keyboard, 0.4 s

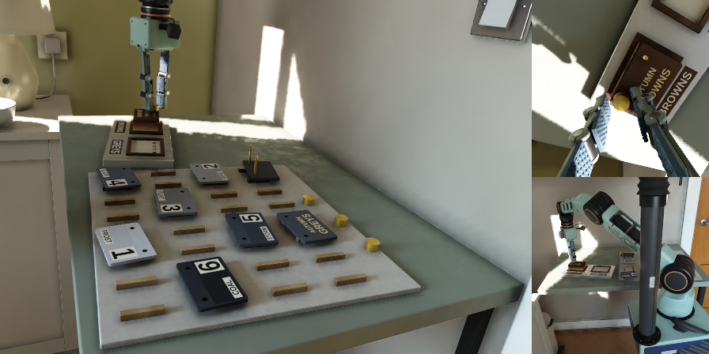R -237 243 1027, 0 100 1, -56 1 -83, 29. Base. Camera 319, 4 37 93, 99 -11 0

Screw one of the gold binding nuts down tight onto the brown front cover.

> q51
